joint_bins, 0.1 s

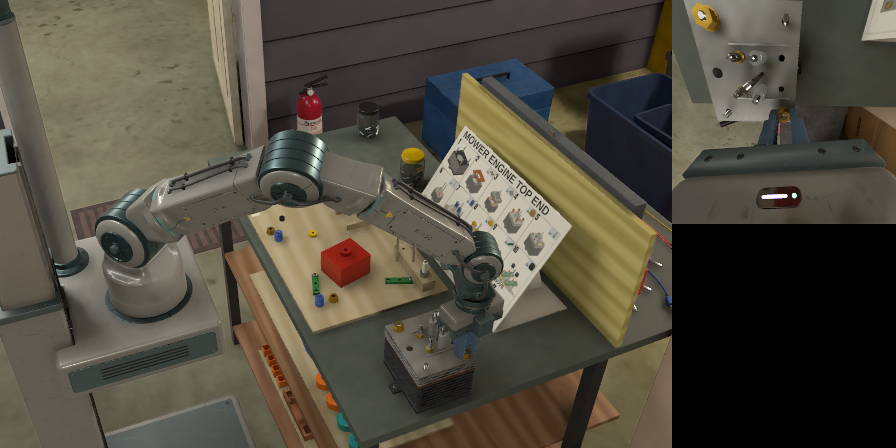R joints 46 51 22 79 -22 53 -116, 572 -330 834, 0 0 -100, 99 13 0, 16. Torso joints 478. Base. Camera -26 -1170 1926, 29 72 -62, 93 -38 0

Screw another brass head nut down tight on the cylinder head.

122 127 118 128 138 126 165 0 128 128 128 128
